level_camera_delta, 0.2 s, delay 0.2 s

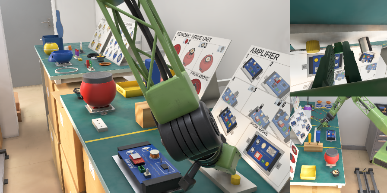R 185 389 634, 45 67 58, -79 -1 61, 17. Base. Camera 1333, 0 31 95, 100 1 0

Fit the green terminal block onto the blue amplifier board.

R500504500500501500492 B500500500
